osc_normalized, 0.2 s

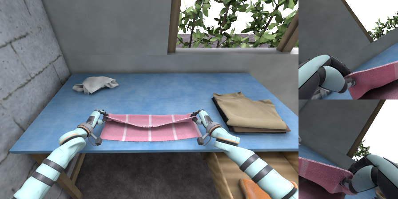R 640 -212 868, 63 34 -70, 75 0 67, 0, tips 15 35 103, 18 42 104, 3 39 106. L 639 211 867, 63 -34 -70, -74 -1 -67, 0, tips 14 -37 103, 19 -47 106, 5 -44 104. Base. Head 0 32. Camera 151 0 1377, 78 0 -63, 0 -100 0

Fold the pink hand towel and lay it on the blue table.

[0.000, 0.000, 0.000, 0.000, 0.000, 0.000, 1.00, 0.000, 0.000, 0.000, 0.000, 0.000, 0.000, 0.000, 0.000, 0.000, 0.000, 0.000, 0.000, 0.000, 0.000, 0.000, 1.00, 0.000, 0.000, 0.000, 0.000, 0.000, 0.000, 0.000, 0.000, 0.000, 0.000, 0.000, 0.000, 0.000, 0.000]
